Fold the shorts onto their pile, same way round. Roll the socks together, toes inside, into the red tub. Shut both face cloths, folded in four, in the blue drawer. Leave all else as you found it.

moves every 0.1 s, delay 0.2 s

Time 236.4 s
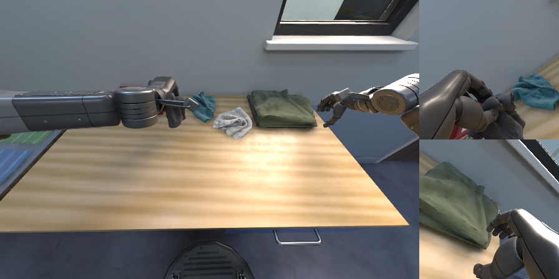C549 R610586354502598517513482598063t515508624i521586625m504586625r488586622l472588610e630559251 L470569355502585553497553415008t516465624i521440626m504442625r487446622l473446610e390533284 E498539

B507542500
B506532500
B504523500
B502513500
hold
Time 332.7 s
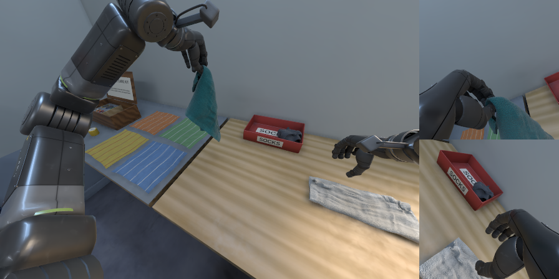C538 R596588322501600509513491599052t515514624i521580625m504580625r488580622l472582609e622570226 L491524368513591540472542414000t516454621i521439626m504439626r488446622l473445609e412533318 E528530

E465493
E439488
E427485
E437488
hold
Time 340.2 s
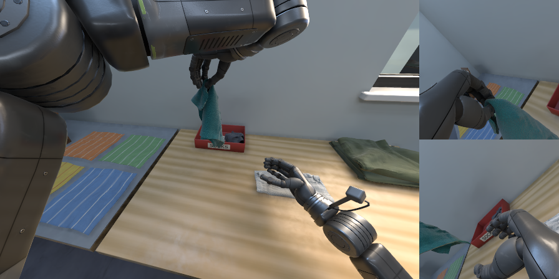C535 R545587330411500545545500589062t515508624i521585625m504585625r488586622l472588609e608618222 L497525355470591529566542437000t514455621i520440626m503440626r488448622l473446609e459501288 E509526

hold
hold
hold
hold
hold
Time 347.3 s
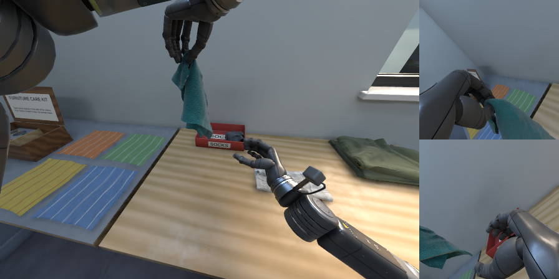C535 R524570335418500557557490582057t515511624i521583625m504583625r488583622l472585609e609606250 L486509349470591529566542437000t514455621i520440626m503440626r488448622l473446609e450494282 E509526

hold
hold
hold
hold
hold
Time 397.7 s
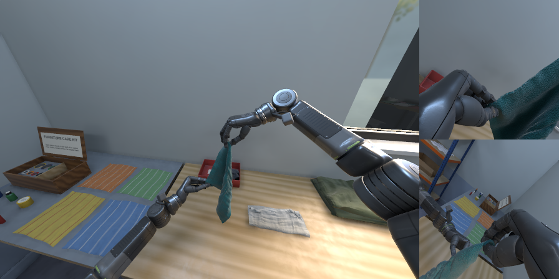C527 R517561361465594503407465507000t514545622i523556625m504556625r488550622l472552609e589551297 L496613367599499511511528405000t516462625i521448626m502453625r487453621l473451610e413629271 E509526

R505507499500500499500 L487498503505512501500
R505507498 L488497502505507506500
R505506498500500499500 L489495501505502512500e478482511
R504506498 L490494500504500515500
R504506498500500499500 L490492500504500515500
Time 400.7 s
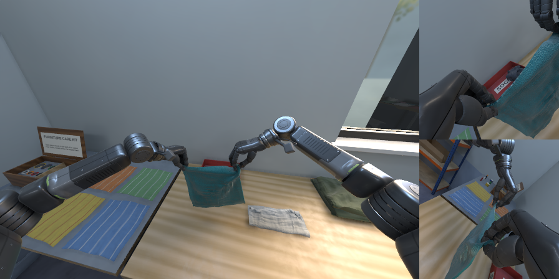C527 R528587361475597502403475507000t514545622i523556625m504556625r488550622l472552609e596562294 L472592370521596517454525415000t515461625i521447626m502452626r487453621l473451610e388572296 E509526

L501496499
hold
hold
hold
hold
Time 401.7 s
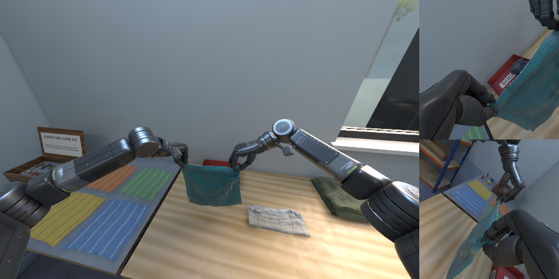C527 R528590361476597502403476507000t514545622i523556625m504556625r488550622l472552609e596563293 L472590369511598518453521414000t515461625i521447626m502452626r487453621l473451610e391569299 E509526

hold
hold
hold
E500514
E501539
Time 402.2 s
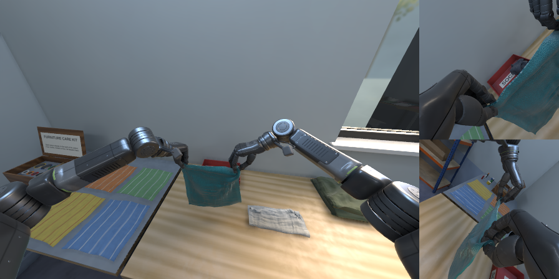C527 R528590361476597502403476507000t514545622i523556625m504556625r488550622l472552609e596563293 L472590369510598518453521414000t515461625i521447626m502452626r487453621l473451610e391569299 E509526

E501565
E501575
E501562
hold
hold
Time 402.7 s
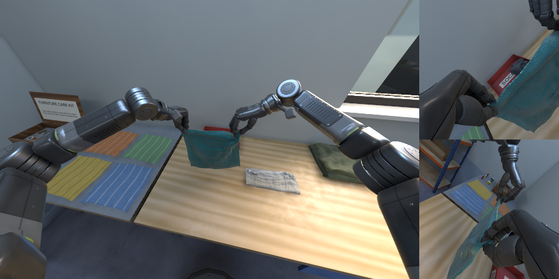C542 R528584362476597502403476507000t514545622i523556625m504556625r488550622l472552609e596558295 L473584371511598518453521414000t515461625i521447626m502452626r487453621l473451610e391563301 E509541

hold
hold
hold
hold
hold
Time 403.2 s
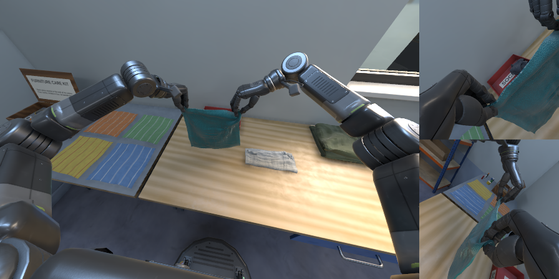C547 R529582363476597502403476508000t514545622i523556625m504556625r488550622l472552609e596556296 L473582372511598518453521415000t515461625i521447626m502452626r487453621l473451610e392561303 E509546

hold
R500506503 L499501503
R498513507500501500500 L498504506e501499501
R497517508500502500500 L498506508
R497516507500503500500 L498505507
R497516505e495505502 L498506505
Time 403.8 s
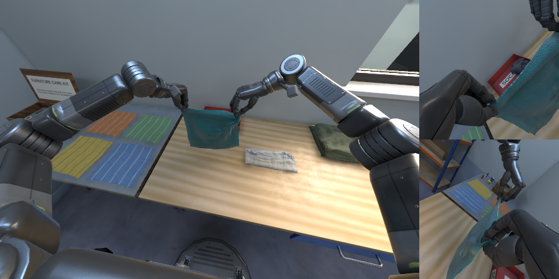C547 R528585365476597502403476508000t514545622i523556625m504556625r488550622l472552609e595557297 L473583374511598518452521415000t515461625i521447626m502452626r487453621l473451610e392561303 E509546

R497515503501502500500 L498506503
R498514502501502500500 L498506503
R498513501500502500500 L498506502
R498514501500502500500 L499507501
R499513501500502500500 L499507500
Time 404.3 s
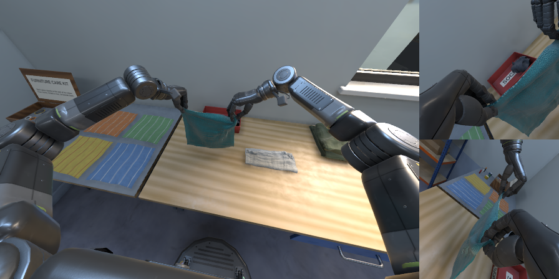C547 R527593368476597503404476512000t514545622i523556625m504556625r488550622l472552609e593560297 L471587377511598518453521415000t515461625i521447626m502452626r487453621l473451610e392562303 E509546

R500512500500502500500 L500507500
R500511499500502500500 L500507499
R500511497 L500508497
R500511495 L500509496
R500510493 L500509494
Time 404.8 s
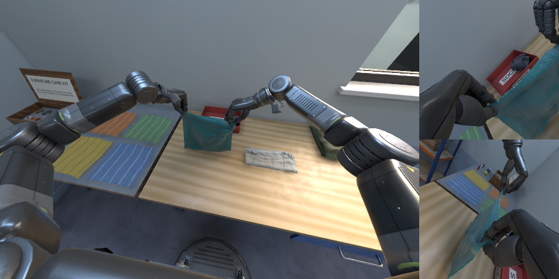C547 R526601369476597504404476515000t514545622i523556625m504556625r488550622l472552609e593565296 L471592378511598518453521415000t515461625i521447626m502452626r487453621l473451610e391564302 E509546

R500509492 L500509491
R500509490 L499509489
R499509488e508503495 L499510489
R499508488 L499510489
R499508488 L499509488
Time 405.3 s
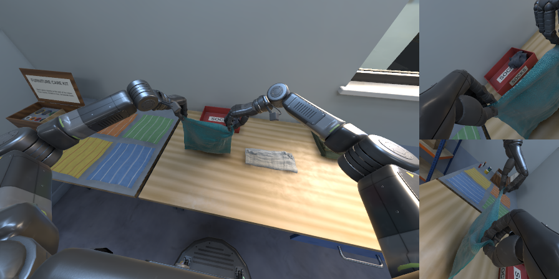C547 R525606366476597504404476516000t514545622i523556625m504556625r488550622l472552609e595568295 L470597375511598518453521415000t515461625i521447626m502452626r487453621l473451610e390566300 E509546

R500509489500501500500 L499509488
R499508488500503500500 L499508488
R499508488 L499508488
R499508487500503500500 L499508487
R498508487500503501500 L499508487
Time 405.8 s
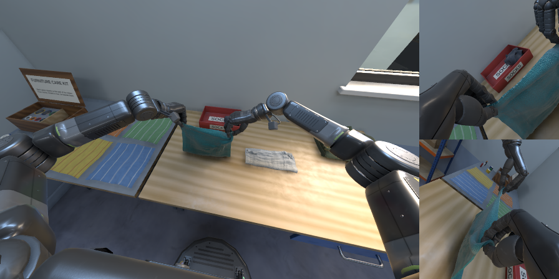C547 R524611361477597504404476517000t514545622i523556625m504556625r488550622l472552609e600569292 L469602370511598518453521415000t515461625i521447626m502452626r487453621l473451610e387568297 E509546

R498508486500503501500 L499508487
R498508486500503500500 L499508486
R499508486500503500500 L498508486
R499508486500502500500 L498509486
R499509485500502500500e508500493 L498510486499501501500e495499494
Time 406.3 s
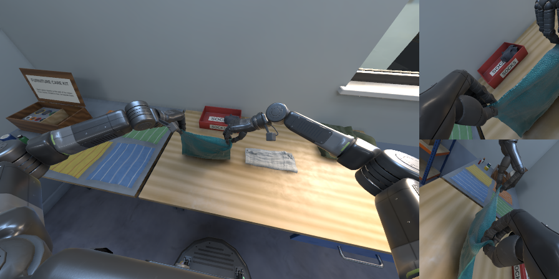C547 R523615355477597506406476522000t514545622i523556625m504556625r488550622l472552609e604572288 L468607363511598518453521415000t515461625i521447626m502452626r487453621l473451610e384569293 E509546

R498509485 L499510486e495499494
R499509485500502500500 L498510486499500501500e496501494
R498510485 L499511485e496502494
R498509485500502500500 L498510485499500501500
R499510485 L498510485
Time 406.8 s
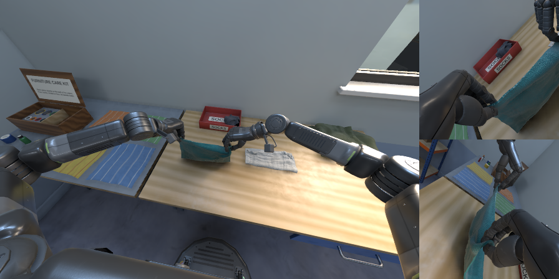C547 R522621348477597507406476526000t514545622i523556625m504556625r488550622l472552609e609573284 L467613357510598517452520415000t515461625i521447626m502452626r487453621l473451610e381570290 E509546

R499510485500501500500 L498511485499500501500
R498510484500501500500 L499511484499500500500
R498510484500502500500 L498512484498500500500
R498510484 L498511484
R498510484500502501500 L498512484499500501500
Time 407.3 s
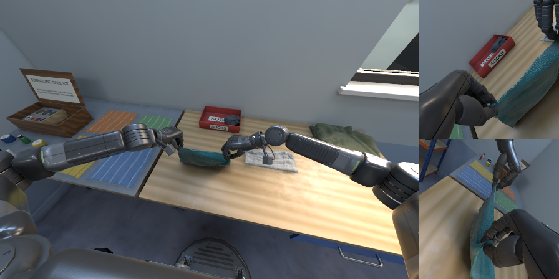C547 R521627340477597507407476528000t514545622i523556625m504556625r488550622l472552609e612575280 L466619349509598515452518414000t515461625i521447626m502452626r487453621l473451610e378571285 E509546

R498511483 L498512484499500501500
R498511483500501500500 L498513484499500501500
R498511483500501500500e504499496 L498513483499500501500
R498510484500502500500e504499496 L498512484499500501500
R499506489 L499507490
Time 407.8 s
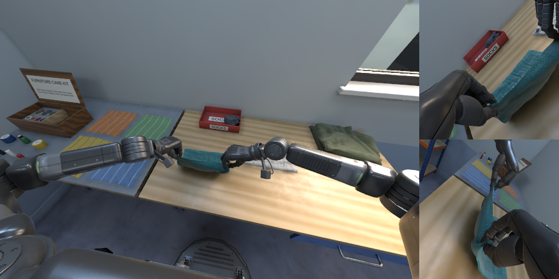C547 R520632333477597508408476531000t514545622i523556625m504556625r488550622l472552609e614577277 L465625342508599514452516414000t515461625i521447626m502452626r487453621l473451610e377572282 E509546

hold
L500499499
L500499499
hold
hold
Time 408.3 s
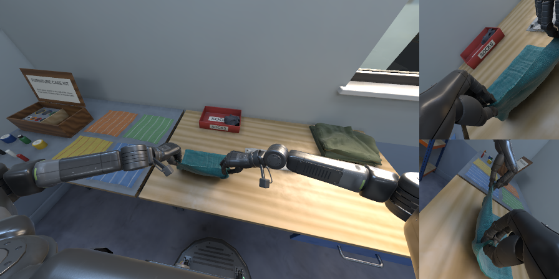C547 R519635329477597508409476532000t514545622i523556625m504556625r488550622l472552609e615576276 L464629338507599513451515414000t515461625i521447626m502452626r487453621l473451610e376573281 E509546

hold
R500500500
hold
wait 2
R502497507501499500500 L502499507498499501500
R504495514501499501500 L504499514496498502500
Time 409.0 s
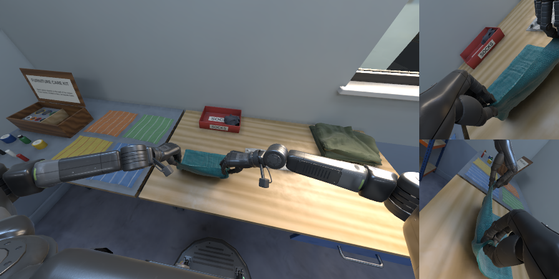C547 R519635329477597508409476532000t514545622i523556625m504556625r488550622l472552609e615577276 L464629338507599513451515414000t515461625i521447626m502452626r487453621l473451610e376573281 E509546

R505494517 L505498517496497502500
R505496516500499501500 L505498517496497502500
R504497516 L504498516496498502500
R504498515501499501500 L504499516496498503500
R504498514501499502500 L504499516496498503500
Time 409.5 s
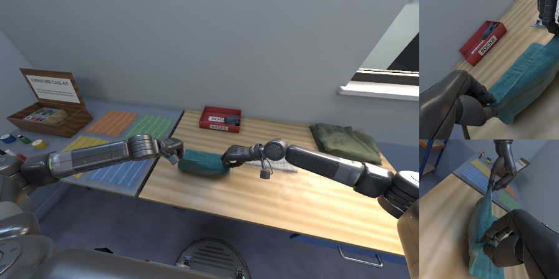C547 R521634336476597508408474531000t514545622i523556625m504556625r488550622l472552609e613577278 L465629345504600507454508411000t515461625i521447626m502452626r487453621l473451610e380574286 E509546

R504499514 L504499515496497502500
R504499514501499502500 L504499515496497502500
R504500513501499502500 L504501515496498502500e513498515
R504502513501500503500 L503503515496498502500
R503503513501500503500 L503505516496498502500
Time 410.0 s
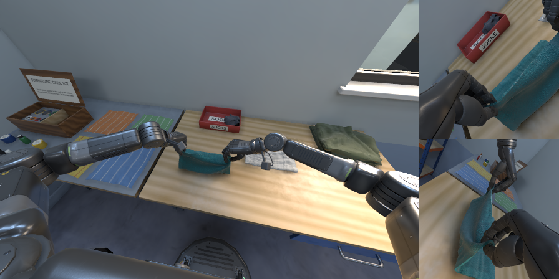C547 R522633344473596509409471529000t514545622i523556625m504556625r488550622l472552609e610581279 L467629353500600499458499409000t515461625i521447626m502452626r487453621l473451610e386576294 E509546

R503505513501500503500 L503507515495498502500
R503505513501500502500 L503508515495498502500
R503506512501500502500e492506503 L503509514496498502500
R503506511501500503500e492507503 L503509514496498502500
R504506510502500503500e493508502 L503508512496498502500
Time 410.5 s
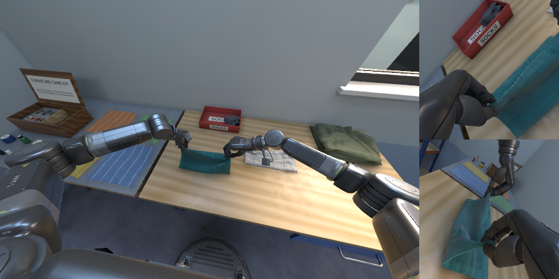C547 R523636351468594510410467528000t514545622i523556625m504556625r488550622l472552609e606585280 L468633361497599490461490408000t515461625i522447626m502452626r487453621l473451610e393576300 E509546

R503507508501500503500 L503508512496498502500
R502507508501501502500 L503509510496498502500
R502506508501501502500 L502509510496498502500
R502506507501500502500 L501509509496498502500
R502508506501500502500 L502509509496498502500
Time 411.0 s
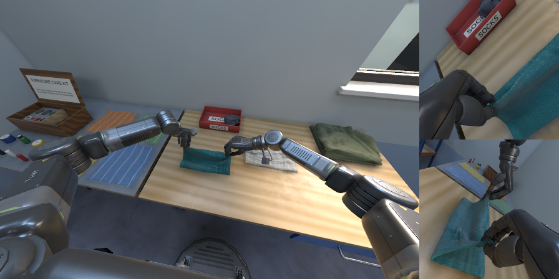C547 R524640356464593512412462528000t514545622i523556625m504556625r488550622l472552609e603589281 L469638367494598482465481408000t515461625i522447626m502452626r487453621l473451610e400578305 E509546

R502508506501500502500 L502509508496498502500
R502508506 L502509507496498502500
R502508505501500502500 L501510507495498502500
R501508504501500502500 L501509506495498501500
R502508503501500502500 L501509506496498501500
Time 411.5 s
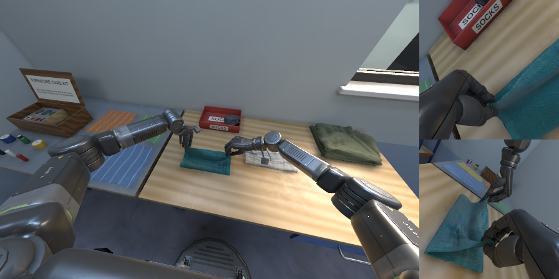C547 R525644360461591513413459527000t514545622i523556625m504556625r488550622l472552609e598593282 L470643371491596474469473409000t515461625i522447626m502452626r487453621l473451610e407580309 E509546

R502507504 L501508505496498502500
R501507503500500502500 L501508503496499502500
R501505502 L501507503497499501500
R501505502501500501500 L500507503498499501500
R500505502501500501500 L500506503498498501500
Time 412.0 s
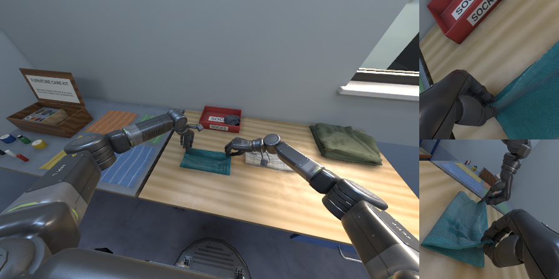C547 R526649362458590513415456527000t514545622i523556625m504556625r488550622l472552609e594596282 L470648374490594466472465411000t515461625i522447626m502452626r487453621l473451610e414581312 E509546

R500506501 L500506502497499501500
R501506501500500501500 L501506502497499501500
R501505500 L501506502497499501500
R501504500501500501500 L501505501498499501500
hold
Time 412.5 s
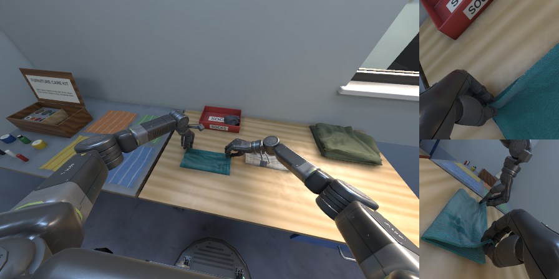C547 R526652363456589514415454526000t514545622i523556625m504556625r488550622l472552609e591598283 L471652376489592461475460412000t515461625i522447626m502452626r487453621l473451610e419582313 E509546

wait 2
R500499499
hold
R500500499 L500500499
R500500499 L500501498
R500501499 L500502498
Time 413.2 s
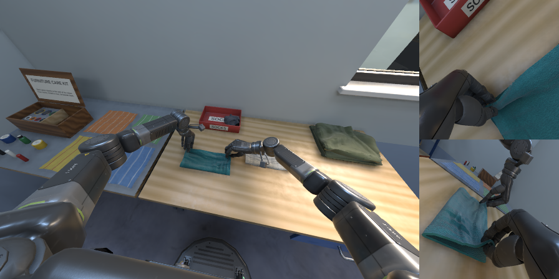C547 R526653364456588514416453526000t514545622i523556625m504556625r488550622l472552609e589599283 L471653376489591460476459412000t515461625i522447626m502452626r487453621l473451610e421583314 E509546

R500502499 L500502498
R500502499499500497500t505524488i497483493m500491496l500501500 L500502499502500499500t504465483i497522490m503508495r500499500l500499500
R500500499497500492500t503511495i497490496m500495498r500504500l500504500 L501501499507500498500t502479491i499511495m502501497r500495500l499495500
R500497499496500488500t502496501i498499499m500500499r500507500l500505500 L500499499512499497500t500497498i499499499m501493499r500492500l500490500
R500497499496500486500t502491503i499502500m501502501r500508500l500506500e504480511 L499499498514499496500t499503499i499492500m500491499r500492500l500490500e479500491
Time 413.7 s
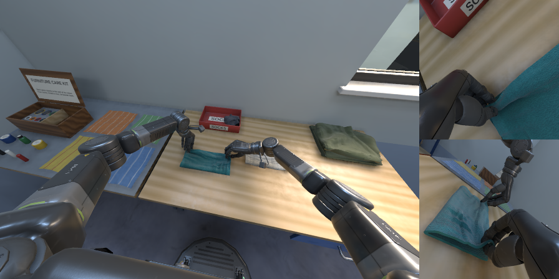C547 R526654364458590513414456527000t513545622i523556626m504556625r488550622l472552609e589599283 L471654376490592462475461412000t515461625i522447626m503451626r487453621l473451610e420584313 E509546

R501498499496500486500t502487503i499504500m501505500r500508500l499508500 L500499499513500496500t500502499i498499498m500495500l500495500
R502498499496500486500t502486502i500506500m500506500r500506500l500506500 L500499500513500496500t500508500i499494498m501491500r500492500l500494500
R502499498496500487500t500492501r500505500l500506500 L501499501512500497500t500505500i500497499m500496500r500494500
R503499498497500489500t500494500i500506500m500506500r500506500l501507500 L501498502510500497500t500509500i500491500m500492500r500491500l500493500
R504499498497500491500t499498499i500503500m500503500r500504500l500505500 L502499502508500498500t500505501i500496501m500496501r500495500l500495500
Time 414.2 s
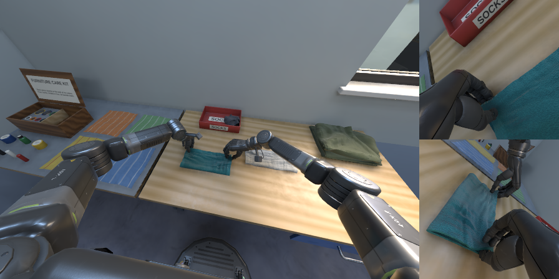C547 R528655363481598506406480529015t516531625i521561625m504561625r488561622l472562609e590591288 L471655377496599484474483405009t515465624i521441624m504440625r487441621l472440610e411585309 E509546

R504499498498500493500t500495499i500506500m500506500r500507500l500507500 L502499502506500498500t500509501i500492501m500492501r500492500l500492500
R502495498499500496500t500498500i500503500m500503500r500503500l500503500 L501495502504500499500t500505500i500496500m500496500r500496500
R501488498t500493500i500508500m500508500r500508500l500508500 L500488501t501509500i500491500m500492500r500491500l500491500
R501482499t500492500i500508500m500508500r500508500l500509500e506488503 L500483500501500500500t500509500i500492500m500492500r500492500l500491500
R501480499i500507500m500507500 L501480499t500507500i500493500r500493500
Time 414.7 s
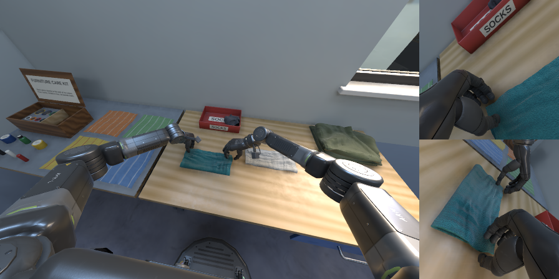C547 R529654363493600502405493530027t515526624i521568625m504568625r488569622l472570609e590585291 L472654379499600495473495404028t515475624i521432625m504432625r487431621l472430610e408586306 E509546

R501481499 L501480499
R500481498t500498500 L500480499
R505480495500503500500t500496500i500504500m500504500r500504500l500503500 L500482497500503500500t500503500i500497500m500497500r500497500l500497500
R513481487501509501500t500495500i500504500m500505500r500504500l500504500 L499483494501507500500t500505500i500496500m500496500r500496500l500496500
R519482481501514502500i500504500m500504500 L498484492501510500500m500496500r500496500
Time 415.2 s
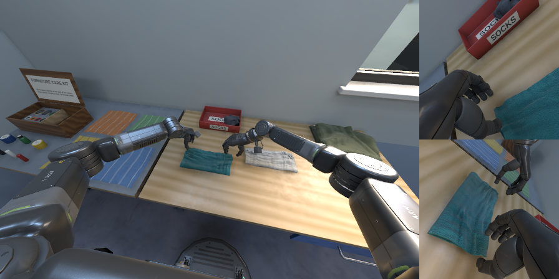C547 R530643362493600503405493531044t515517624i521577625m504577625r488577622l472580610e595579291 L472644379499600496472495404044t515483624i521424625m504424626r487423621l472421610e405582306 E509546

R521481478501515503500 L498485491501512499500
R520481478501515502500e534480477 L498485491501512499500i500499500
R520482478502515502500e532478477 L498486491501512499500
R520482478502515502500 L497486492501511500500
R520483478501515503500 L497486492501511500500
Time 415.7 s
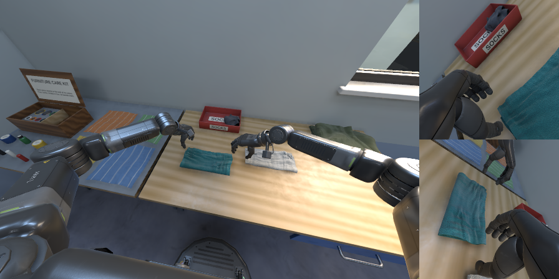C547 R539635354492599507415489552052t515513624i521580625m504580625r487580622l472583610e610572283 L470638375499600498456498410052t515487624i521420625m504420626r487419621l472418610e400579305 E509546

R520481478501515503500 L498485492501512499500e491488497
R520482478501515502500 L498486491501512499500
R519482479501515502500 L498485491501512499500
R520482479501515502500 L497486491501512499500
R516486483501512502500 L498488493501509499500
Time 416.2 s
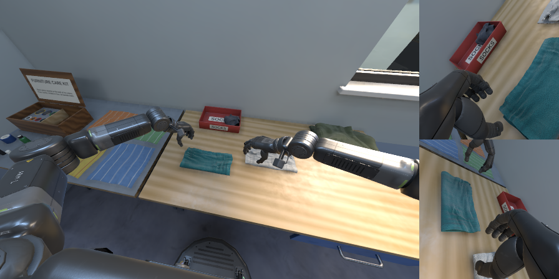C547 R549626343490599512432484571052t515513624i521580625m504580625r487580622l472583610e624564269 L469631372500600500438500421052t515487624i521420625m504420626r487419621l472418610e395574303 E509546

R508493491500506501500 L499494496500505500500
hold
hold
hold
hold
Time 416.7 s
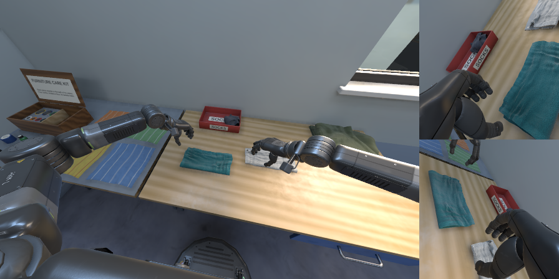C547 R554622338490598515442482580052t515513624i521580625m504580625r487580622l472583610e629563259 L469627370500600500430501429052t515487624i521420625m504420626r487419621l472418610e392572302 E509546

hold
R499498498 L499498498
R499498498
hold
R500499499
